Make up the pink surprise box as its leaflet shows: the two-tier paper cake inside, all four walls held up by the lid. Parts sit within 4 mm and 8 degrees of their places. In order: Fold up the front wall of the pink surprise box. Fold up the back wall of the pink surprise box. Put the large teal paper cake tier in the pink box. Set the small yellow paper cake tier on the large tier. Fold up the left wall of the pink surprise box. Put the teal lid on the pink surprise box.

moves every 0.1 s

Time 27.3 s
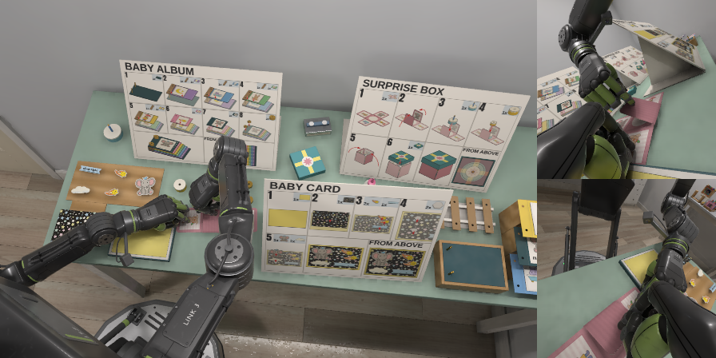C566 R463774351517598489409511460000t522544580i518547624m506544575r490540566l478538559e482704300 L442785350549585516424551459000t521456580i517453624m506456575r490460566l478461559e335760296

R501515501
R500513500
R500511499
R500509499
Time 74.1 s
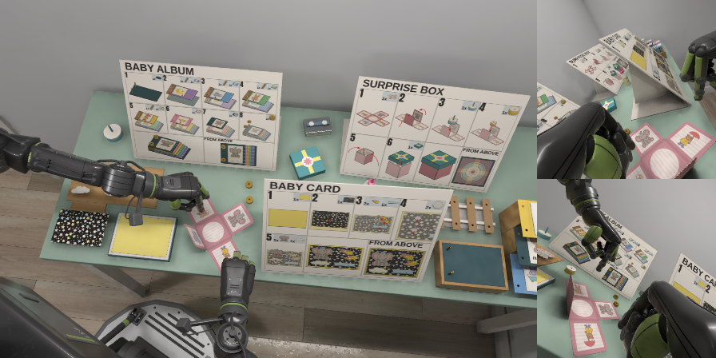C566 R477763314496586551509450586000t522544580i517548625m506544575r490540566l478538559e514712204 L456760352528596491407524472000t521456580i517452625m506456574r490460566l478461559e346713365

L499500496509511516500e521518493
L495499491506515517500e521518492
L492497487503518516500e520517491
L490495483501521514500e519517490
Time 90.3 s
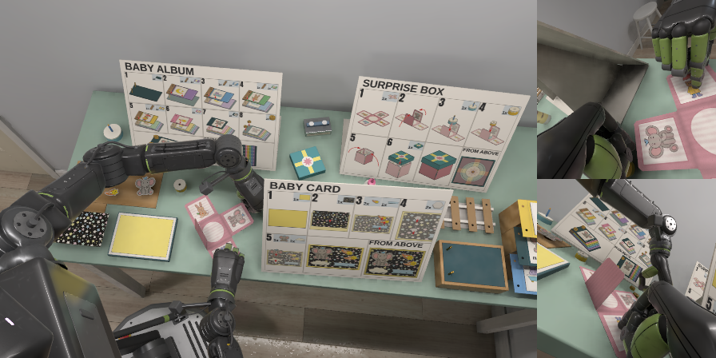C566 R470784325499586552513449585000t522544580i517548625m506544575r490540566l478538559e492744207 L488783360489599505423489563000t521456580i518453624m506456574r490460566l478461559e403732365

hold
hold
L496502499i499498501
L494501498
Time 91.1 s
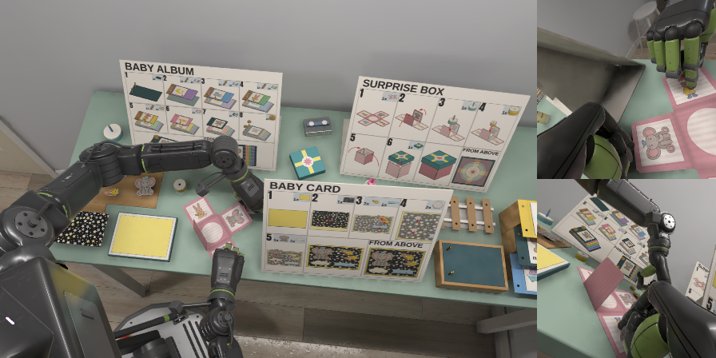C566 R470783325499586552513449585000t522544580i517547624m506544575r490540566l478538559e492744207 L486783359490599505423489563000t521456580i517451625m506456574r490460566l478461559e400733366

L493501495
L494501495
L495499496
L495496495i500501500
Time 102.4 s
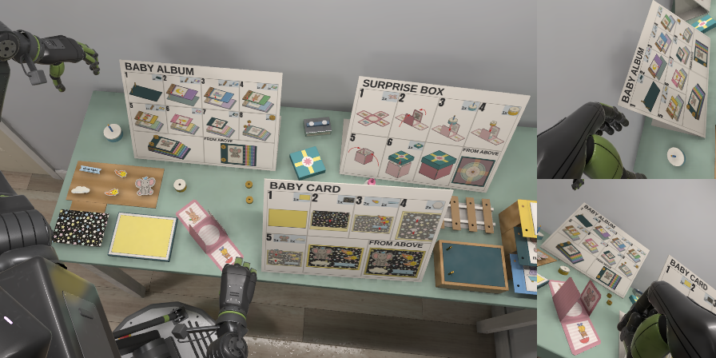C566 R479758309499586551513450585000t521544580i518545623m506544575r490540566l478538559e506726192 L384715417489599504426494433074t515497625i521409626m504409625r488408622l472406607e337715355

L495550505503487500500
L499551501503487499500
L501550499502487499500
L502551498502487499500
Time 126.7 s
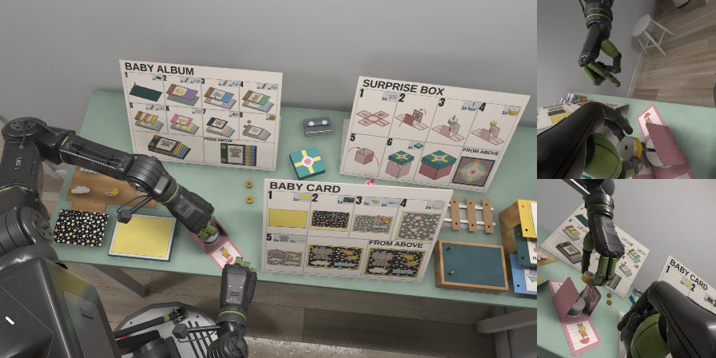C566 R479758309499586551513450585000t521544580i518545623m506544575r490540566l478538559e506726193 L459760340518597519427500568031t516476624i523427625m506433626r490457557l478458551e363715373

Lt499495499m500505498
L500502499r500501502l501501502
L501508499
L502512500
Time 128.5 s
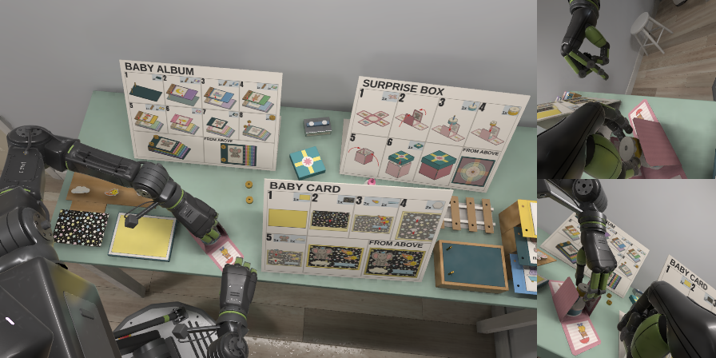C566 R479758309499586551513450585000t521544580i518545623m506544575r490540566l478538559e506726193 L460770341518597519427500568032t515476624i523426625m506433625r490459559l479460554e364720370

L499509499
L500510499
L500509499
L500507499
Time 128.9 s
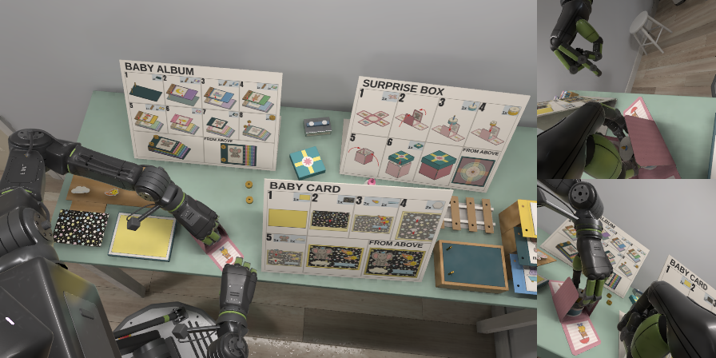C566 R479758309499586551513450585000t521544580i518545623m506544575r490540566l478538559e506726193 L459775341517597519427499569032t515476624i523426625m506433625r490459559l479460554e363721369

L499505499
L499503499
L499502499
hold
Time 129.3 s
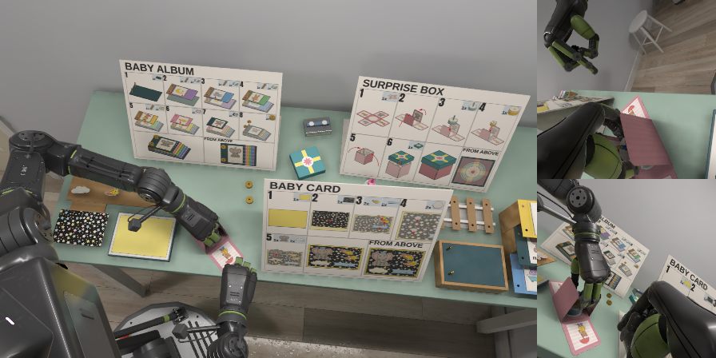C566 R479758309499586551513450585000t521544580i518545623m506544575r490540566l478538559e506726193 L459777341518597519427499569032t515476624i523426625m506433625r490459559l479460554e363722368

hold
hold
Lt500497500m500503499
Lt501500500m500501500
Lt500502500i500498500m500498500
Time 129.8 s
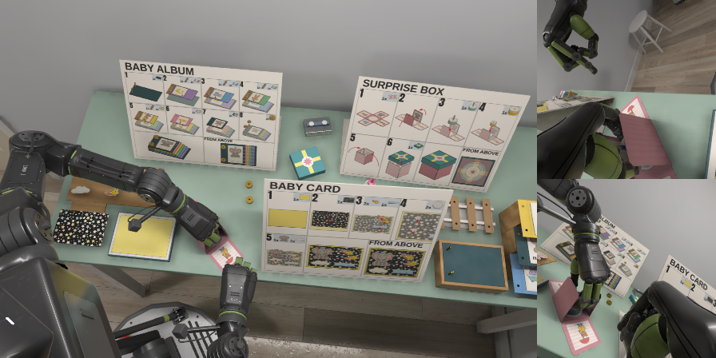C566 R479758309499586551513450585000t521544580i518545623m506544575r490540566l478538559e506726193 L459777341518597519427499569033t516477624i523426625m506433626r490459559l479460554e363722368

Lt500502500i500499500
Li500502500m500498500
hold
L500494499t499501500m500496500r500500502l500500502
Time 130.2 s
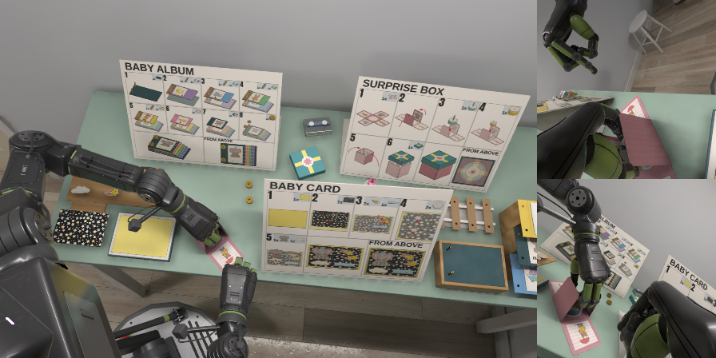C566 R479758309499586551513450585000t521544580i518545623m506544575r490540566l478538559e506726193 L459777341517597519427499569035t516478624i523427625m506430626r490459559l479460554e363722368

L500486499l500501504
L500477499
L499469499i500499500r500500502l500501504
L499466499r500500502l500500502
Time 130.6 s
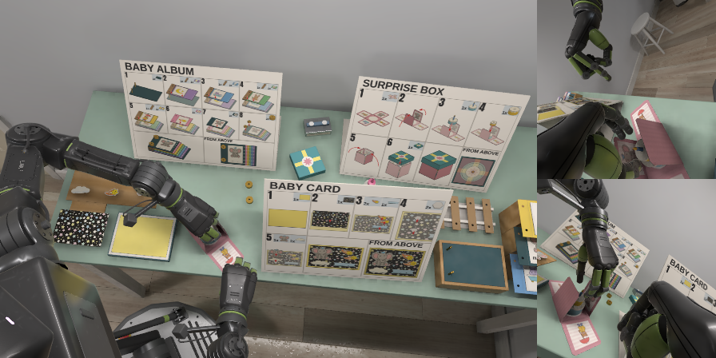C566 R479758309499586551513450585000t521544580i518545623m506544575r490540566l478538559e506726193 L459766341518596519427500568037t515479624i523427625m506427626r490459562l478461558e363718371

L499467498
L500476499r500500502l501500501
L500489499r500500502
hold
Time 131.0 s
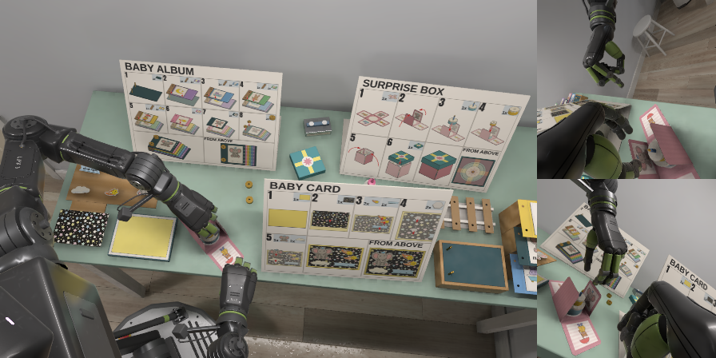C566 R479758309499586551513450585000t521544580i518545623m506544575r490540566l478538559e506726193 L459758341518597519427500568038t515479624i523426625m506427626r490459565l479461560e364714373

Lr500501501
Lr500501501
Lt505499500i501496501m500499500
Lt528486498i502479500m500488502r500501507l500500501
Lt548465486i503458493m500468502r499494531l500500514
Lt548445469i502442477m499435488r494455553l492479540
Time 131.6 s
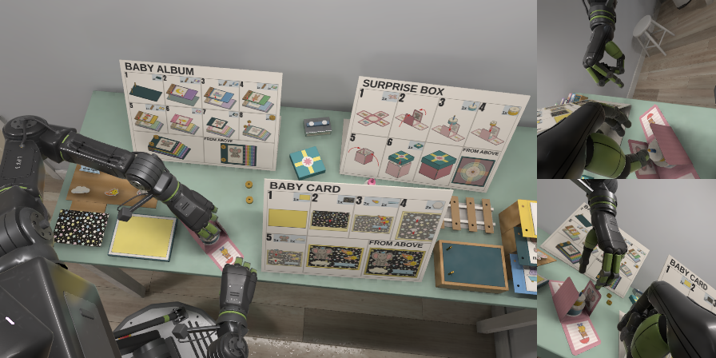C566 R479758309499586551513450585000t521544580i518545623m506544575r490540566l478538559e506726193 L459758341518597519427500568042t542467623i525406625m506414628r489461575l479462563e364714373

Lt522436457i501456477m498436478r494402530l484439539
Lt496448461i500476483m498456476r496406505l480420512
Lt485469476i500491492m499482485r494443483l487440491
Lt492489491i499500501m500496496l495475487
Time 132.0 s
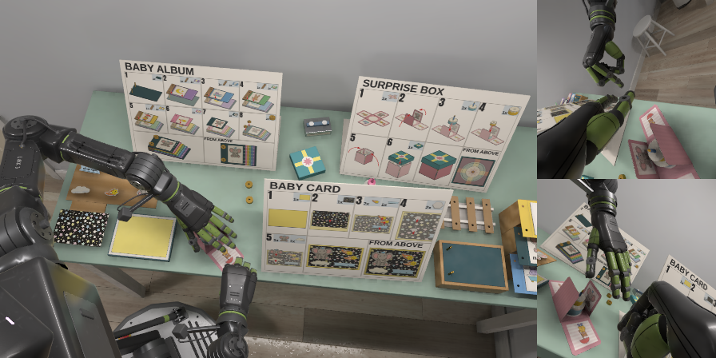C566 R479758309499586551513450585000t521544580i518545623m506544575r490540566l478538559e506726193 L459758341518597519427500568030t562401577i526362602m504350605r484363606l460387595e364714373

Lt497505504i494522517m499520514r499505503l499497497
Lt494521513i490555527m499568520r502549516l502517509
Lt482536513i493578520m501599488r506589495l511559507
Lt470545502i497568507m503581459r506585462l517574479
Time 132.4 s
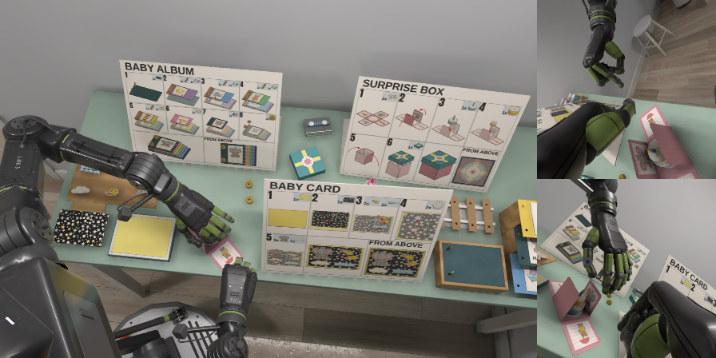C566 R479758309499586551513450585000t521544580i518545623m506544575r490540566l478538559e506726193 L459758341518597519427500568000t551417588i517410628m503415623r486411620l463405602e364714373

Lt472536494m503541451r504549447l514557463
Lt480524493i500517496l509522463
Lt490510498i500505499l504503485
Lt496504498l501500494
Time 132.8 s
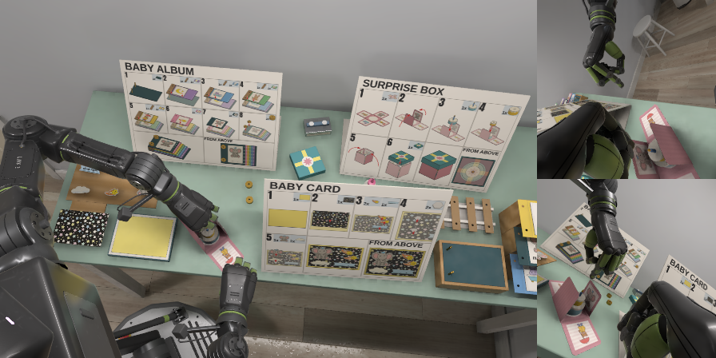C566 R479758309499586551513450585000t521544580i518545623m506544575r490540566l478538559e506726193 L459758341518597519427500568000t523453582i517451625m506456575r490459567l477462563e364714373

R499494501 L500493500500497500500t498503498i500502499l500500496
R497485504500501500500 L500483501499493500500t499502499i500502500r500500499
R492488512500502500500 L500479506498489501500t499501499
R485505524500503500500 L500482513497485501500i500501500
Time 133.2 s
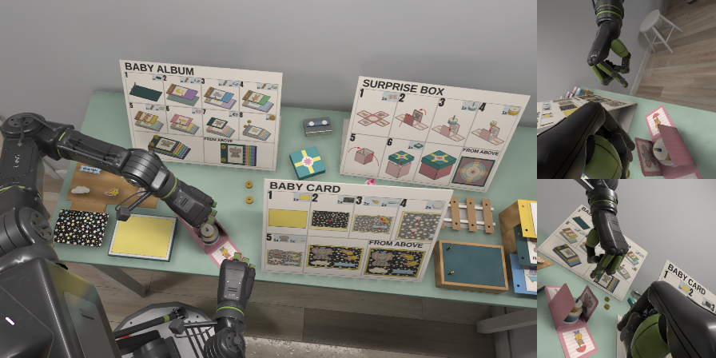C566 R477754312499586551514450585000t521544580i518545623m506544575r490540566l478538559e507726197 L459752342515597519421500561000t521456581i517452624m506456574r490460566l477462559e364712374

R482522530499504500500 L500487519496482501500
R484531527499504500500e480528529 L500491522496482502500i500500501
R489532517500504500500e481523516 L500494523497482502500
R494529506 L500495523497482501500
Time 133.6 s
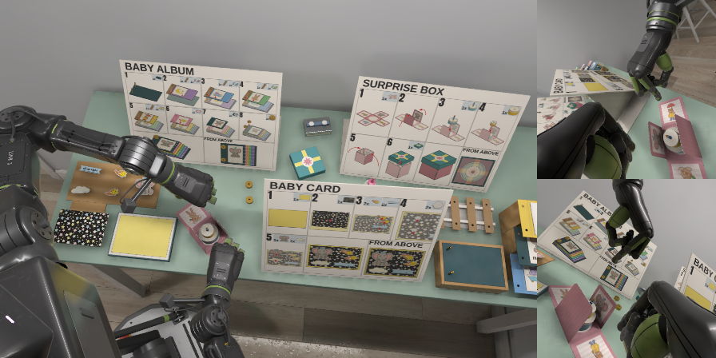C566 R471767323502587549519451585000t521544580i518545623m506544575r490540566l478538559e499737209 L459748352508598517407502537000t521456580i517453624m506456574r490460566l477462559e362707375

R498519500500501500500 L500497522497482501500
R500508498 L501498523497481501500
L500500523497481501500
R500499499 L498501524497482501500
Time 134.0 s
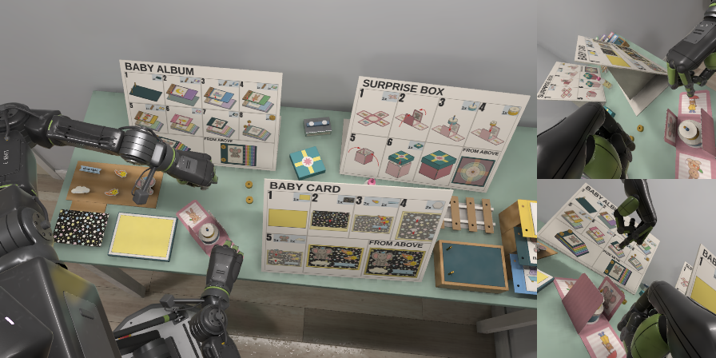C566 R471772324502587549520451585000t521544580i518545623m506544575r490540566l478538559e496740208 L459748362503599513400502509000t521456580i517453624m506456574r490460566l477462559e360705375

L495502523497482501500
L492504520496482502500
L488506515496482502500
L483509509497482501500
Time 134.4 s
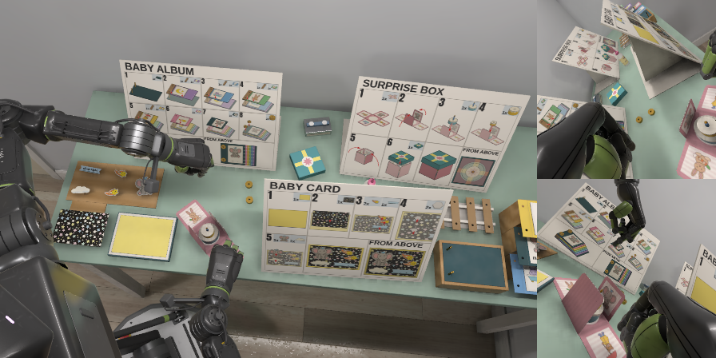C566 R471772324502587549520451585000t521544580i518545623m506544575r490540566l478538559e496740208 L456750371498600507402500482000t521456580i517453624m506456574r490460566l477462559e357701375

L480511501497481501500e488485497
L480511494497481501500e489503493
L481511490497482501500e489514491
L482511489497482502500e490518491
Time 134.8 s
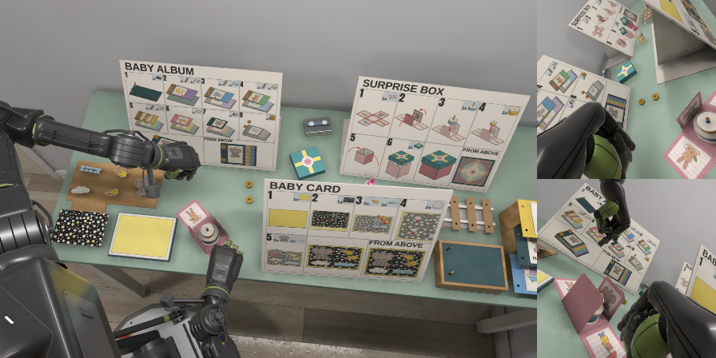C566 R471772324502587549520451585000t521544580i518545623m506544575r490540566l478538559e496740208 L447755370497600501410497455000t521456580i517453624m506456574r490460566l477462559e352700372

L483512489496481502500
L484513489496482501500
L485515490497482502500
L488517492497482502500
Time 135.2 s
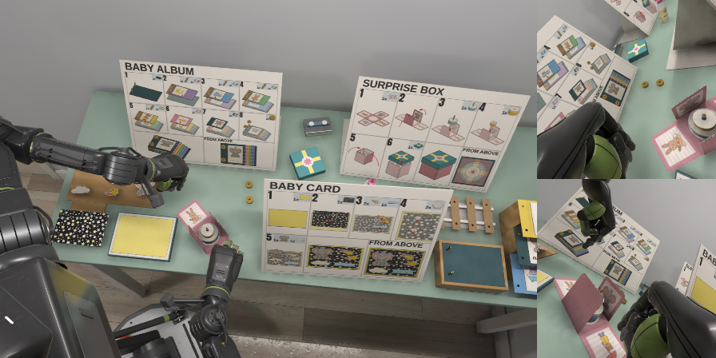C566 R471772324502587549520451585000t521544580i518545623m506544575r490540566l478538559e496740208 L440762366495600494427493432000t521456580i517453624m506456574r490460566l477462559e349709367

L492519494497484501500
L495521496497487501500
L497517498498491501500
L499507498
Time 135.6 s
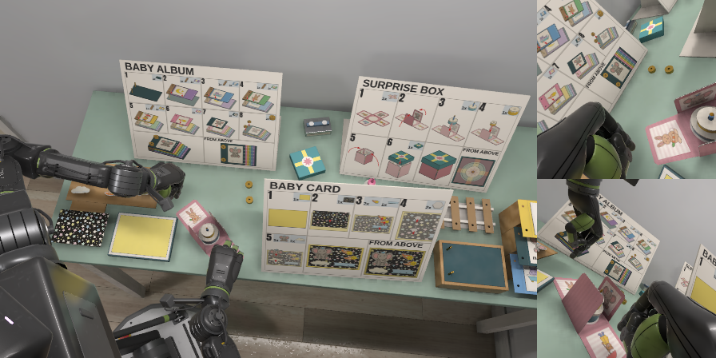C566 R471772324502587549520451585000t521544580i518545623m506544575r490540566l478538559e496740208 L438771364496599489442489419000t521456580i517453624m506456574r490460566l477462559e349719363

L500501498
hold
hold
R500508499 L501508499
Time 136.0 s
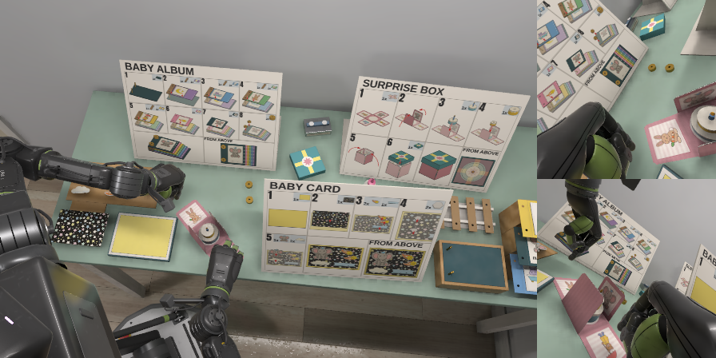C566 R471772324502587549520451585000t521544580i518545623m506544575r490540566l478538559e496740208 L438771364496599489442488419000t521456580i517453624m506456574r490460566l477462559e349719363

R500517499 L503518500
R499521499 L503521500500501500500
R499519499 L502520499
R499515498 L500516499
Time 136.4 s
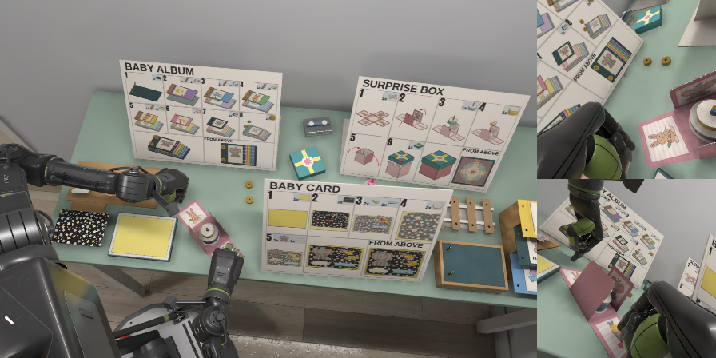C566 R470780324502587549520451585000t521544580i518545623m506544575r490540566l478538559e492744207 L439780364495599489442488420000t521456580i517453624m506456574r490460566l477462559e350724360

R500510498 L500510498
R500506499 L500506499
R500504500 L500504499
R500503499
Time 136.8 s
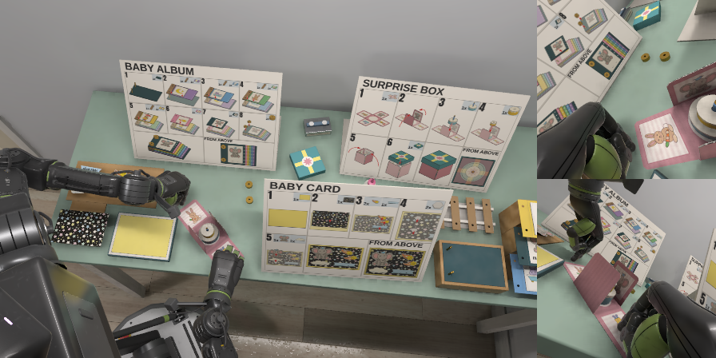C566 R470783324502587550520451585000t521544580i518545623m506544575r490540566l478538559e491745207 L439783365496599489442489420000t521456580i518455624m506456574r490460566l477462559e350726358

Ri500502501 L499503498
Ri500503501
Li499497501
Ri499503501 Li499496501
R500503500 L500502496
R500504500i499504501 L502501495i499495501
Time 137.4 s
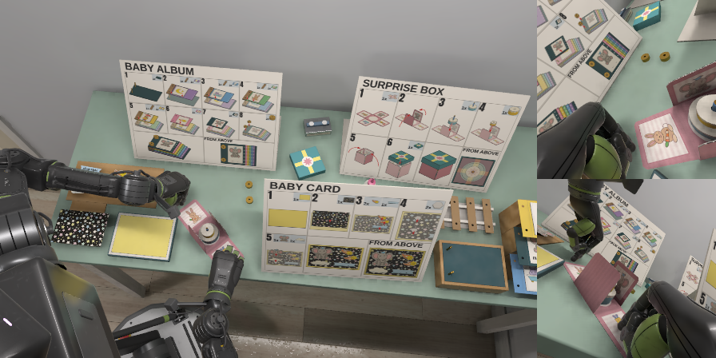C566 R470783324502587550520451585000t522544580i517546624m506544575r490540566l478538559e490745207 L439783364496599489442489420000t521456580i518454624m506456574r490460566l477462559e350726358

R501504499i499504501 L503501494
L503501494
Ri499505501 L503501494i499495502
L504501494
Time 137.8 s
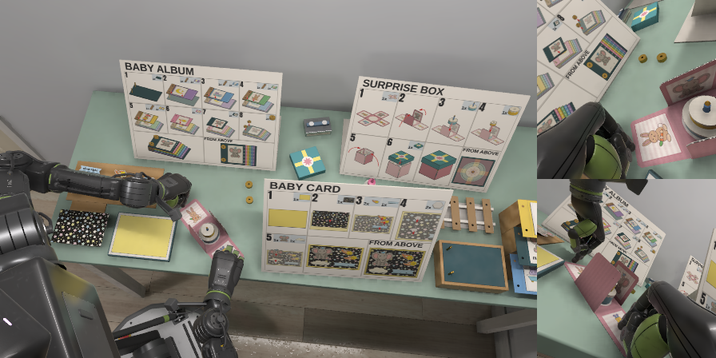C566 R470784324502587550520451585000t522544580i517547624m506544575r490540566l478538559e490746207 L440783363495599490442489419000t521456580i517454624m506456574r490460566l477462559e351728358

L505500493i499494502
Ri499506502 L505500493
L504499494
L503496495
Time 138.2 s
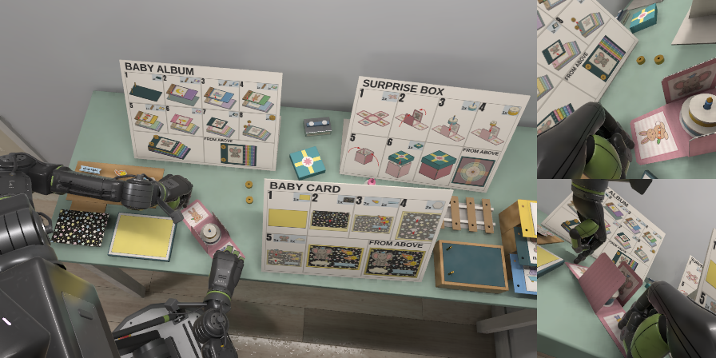C566 R470784323502587550520451585000t522544580i517549625m506544575r490540566l478538559e490745206 L441783361495599489442489420000t521456580i517449626m506456574r490460566l477462559e352729357

Ri499504501 L503493496
L503490497500501499500
Ri499503501 L505486498497503496500i500501500
Ri499502500 L507484497494505494500i500502499
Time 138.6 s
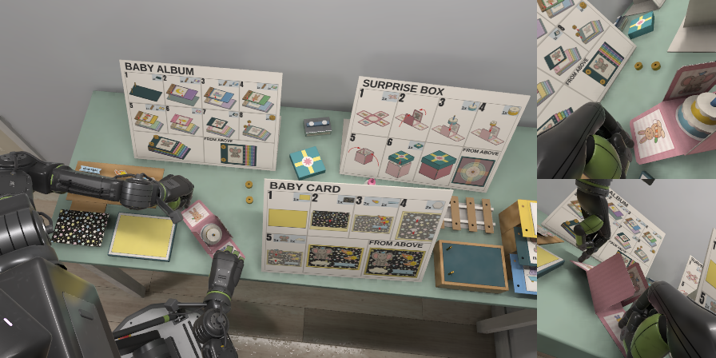C566 R470784323502587550520451585000t522544580i517550625m506544575r490540566l478538559e490746206 L443779360498599487440489421000t521456580i516448626m506456574r490460566l477462559e352728358

L508483494494505493500e494484508
Ri499503501 L508483492494505493500e494485507
Ri500501501 L508485490494505493500i501504499
L508489489494505493500i500503499
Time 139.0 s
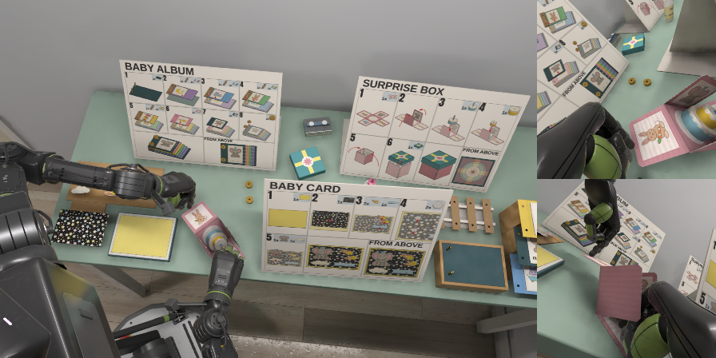C566 R470784324502587550520451585000t522544580i517550625m506544575r490540566l478538559e490745207 L446772356507597478432488427000t521456580i517450625m506456574r490460566l477462559e350722361

Ri500502501 L509491489495504494500
Ri499500500 L509493489496504495500i500503499
Ri500499500 L509494489497503496500i501505499
Rt500502498i500498499m500499499 L509495488i501506498
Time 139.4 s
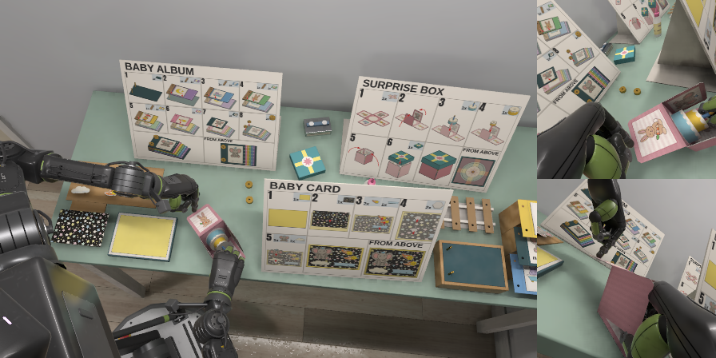C566 R471783324502586551520450584000t521542582i517551626m506544575r490540566l478538559e490746206 L450769353512595472428489431000t521456580i516446626m506456574r490460566l477462559e350722361

Ri500497499 L509496488498501498500
L508497488
Rt501503497i501495498 Li502509497
Rt501504496i501496499m501499499 Li502510497
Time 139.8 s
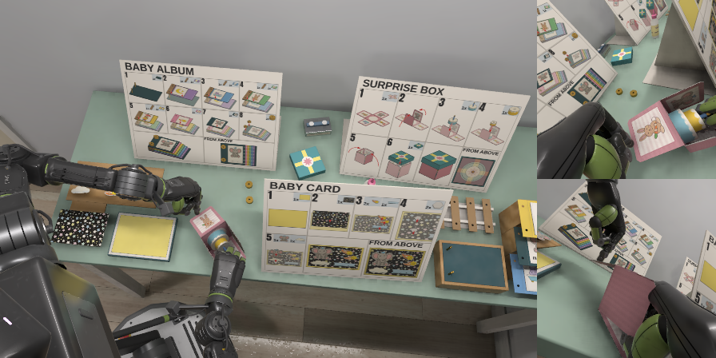C566 R471782323501585553520448583000t520542582i516552626m506544575r490540566l478538559e490746205 L451770351512595472428489431000t521456580i516447626m506456574r490460566l477462559e351725360

Li502511496
Rt502504495i501493498 Li502512496
Rt502504496
Rt500499500m499501500 Li499497501
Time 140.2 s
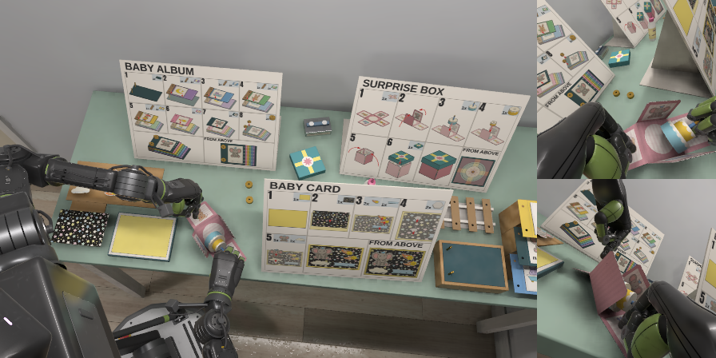C566 R470784324502586551520450584000t522546579i517548625m507543574r490540566l478538559e490746206 L452769350513595471427489432000t521456580i518457623m506456574r490460566l477462559e352725360

Li499496502
Rt499498501m499501501
L500499499
hold
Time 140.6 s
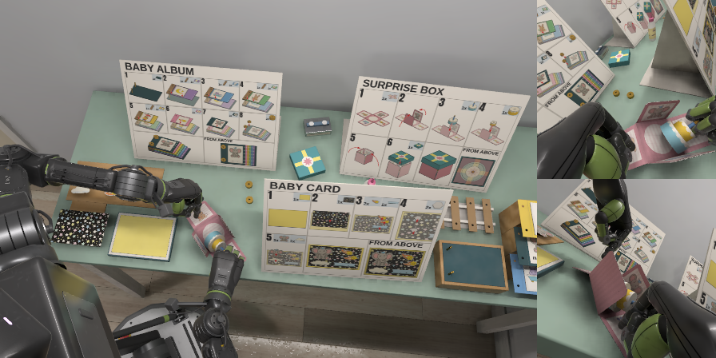C566 R470784324502586550520450585000t521544580i517548625m506544574r490540566l478538559e490746207 L452769350513595470427489432000t521456580i517453624m506456574r490460566l477462559e352725360

hold
L500499500
L496498504
L492497508
Ri500496499 L489494512
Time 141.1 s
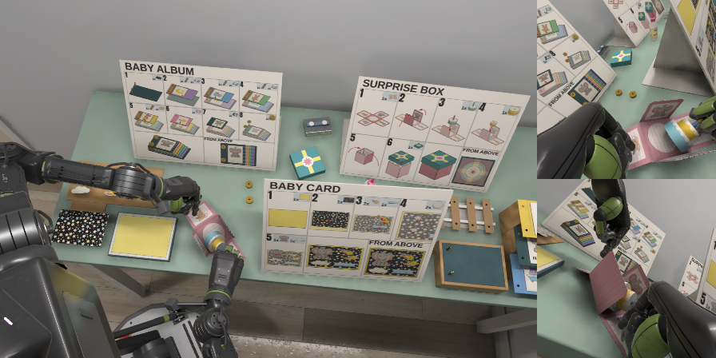C566 R470784324502587550520451585000t521544580i517548625m506544575r490540566l478538559e490745207 L450768352513595470427489432000t521456580i517453624m506456574r490460566l477462559e350722361

L487489515
L487480515
L489475512501500501500
L494483506
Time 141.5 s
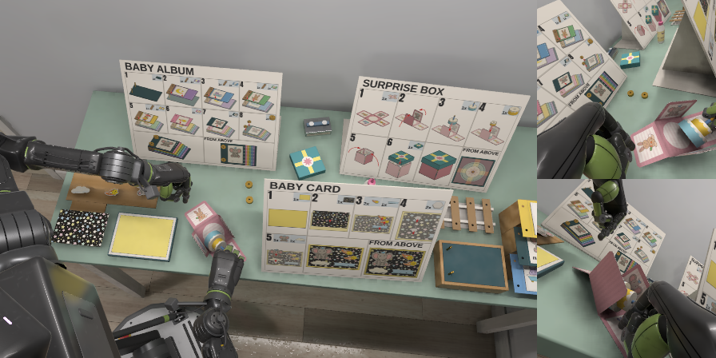C566 R470784324502587550520451585000t521544580i517548625m506544575r490540566l478538559e490745207 L445761358513595471427489432000t521456580i517453624m506456574r490460566l477462559e344711363

hold
hold
L500499500
hold
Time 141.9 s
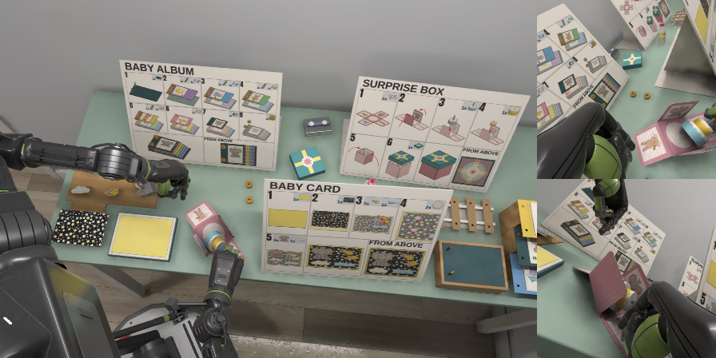C566 R470784324502587550520450585000t521544580i517548625m506544575r490540566l478538559e490745207 L444759359513595471427489432000t521456580i517453624m506456574r490460566l477462559e343710363

hold
Ri501495498
hold
L501499499
Ri501494498
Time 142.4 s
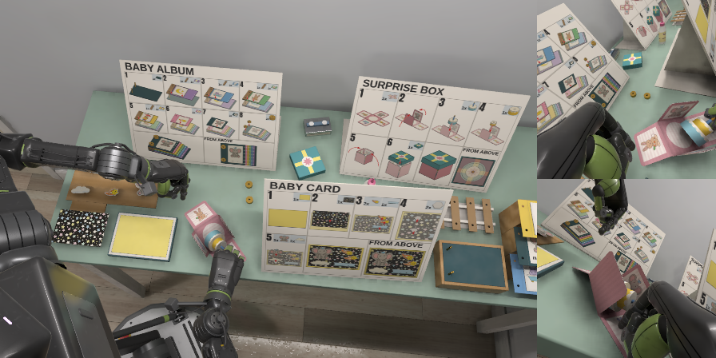C566 R470783324502586550520450585000t521544580i517548625m506544575r490540566l478538559e490745207 L445759359513595471427489432000t521456580i517453624m506456574r490460566l477462559e343710363

L501499499
Ri501494498
Ri501495498
hold
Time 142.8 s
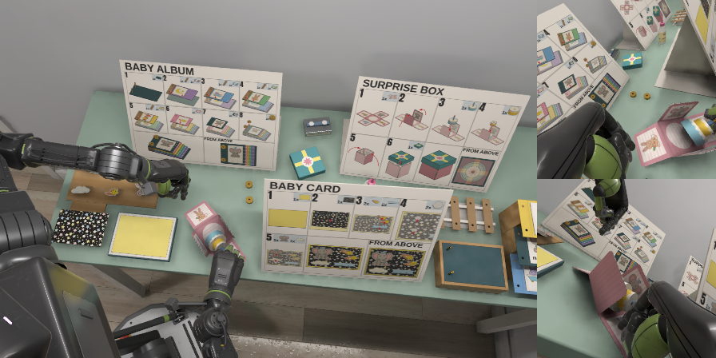C566 R470784324502587550520450585000t521544580i517547624m506544575r490540566l478538559e490745207 L445759359513595471427489432000t521456580i517453624m506456574r490460566l477462559e344710363

hold
R500503498i500497499
R500501498
R499499499
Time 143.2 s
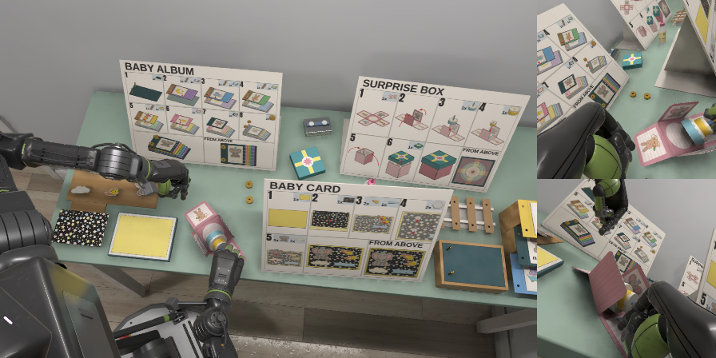C566 R471783324502587550520451585000t521544580i517546624m506544575r490540566l478538559e490745207 L445759359513595471427489432000t521456580i517453624m506456574r490460566l477462559e344710363

R499498500i500498499
R498497500
R498496501e503498504
R498495502i500499500e504498505
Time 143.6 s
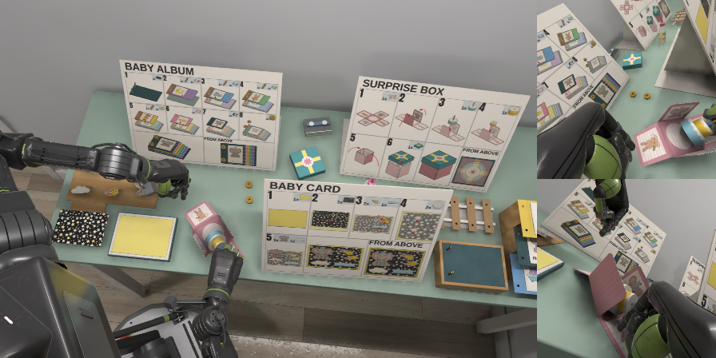C566 R470783325502587549520451585000t521543580i518544623m506544575r490540566l478538559e491745208 L445759359513595471427489432000t521456580i517453624m506456574r490460566l477462559e344710363

R498494502i500501500e502499504
R497494502e501499504
R497494502i499504501 L500499499
R497495502i500502501
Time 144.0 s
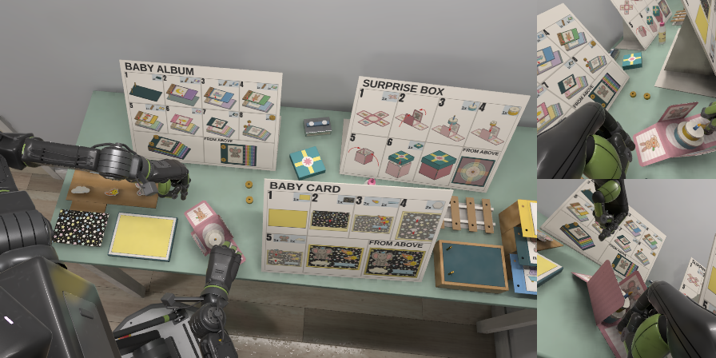C566 R469781326502587549520451585000t521544580i518545623m506544575r490540566l478538559e492744210 L445759359513595471427489432000t521456580i517453624m506456574r490460566l477462559e344710363

R497496502
R497497502
Ri499501501
hold
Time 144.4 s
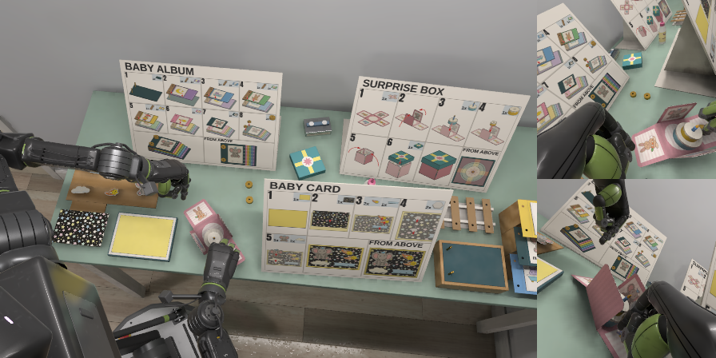C566 R468780327502587549520451585000t521544580i518547624m506544575r490540566l478538559e491745211 L445759359513595471427489432000t521456580i517453624m506456574r490460566l477462559e344710363

hold
R503498495 L503504496505502496500
R504497492500499500500 L507509493510505492500
R501497492500495500500 L508511492513506490500
